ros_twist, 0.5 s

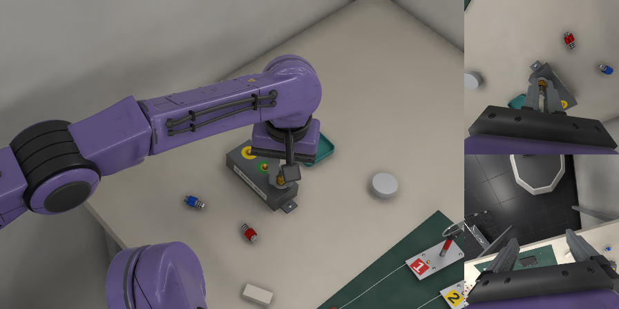R 357 -34 198, 0 0 -100, 0 100 0, 94. L 701 202 53, 5 0 -100, -74 67 -3, 15. Camera 220 -324 1021, 36 49 -79, 84 -55 4

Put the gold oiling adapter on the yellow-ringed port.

right_twist: {linear: {x: 0.000, y: 0.000, z: 0.000}, angular: {x: 0.00, y: 0.00, z: 0.00}}
right_gripper: {position: 0.094}
left_twist: {linear: {x: -0.001, y: 0.002, z: 0.003}, angular: {x: -0.10, y: 0.02, z: 2.03}}
left_gripper: {position: 0.010}
